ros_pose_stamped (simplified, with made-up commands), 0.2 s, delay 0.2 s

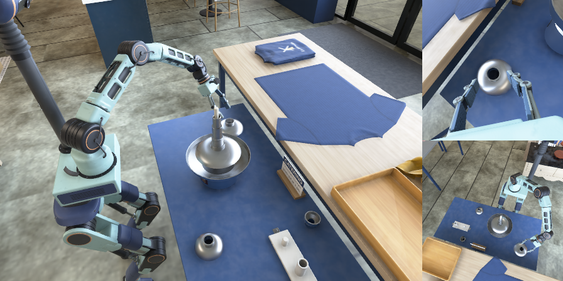R 626 306 109, 41 -34 -85, -64 -77 0, 78. Base. Camera 305 -819 991, 16 71 -68, 97 -25 -4
pose: {position: {x: 0.6259, y: 0.3061, z: 0.1093}, orientation: {x: 0.903, y: -0.327, z: 0.261, w: 0.093}}
gripper: {position: 0.0777}
base: {forward: 0.0000, left: 0.0000, turn_left: 0.000}

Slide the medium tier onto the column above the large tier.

pose: {position: {x: 0.6342, y: 0.2979, z: 0.0892}, orientation: {x: 0.903, y: -0.327, z: 0.261, w: 0.093}}
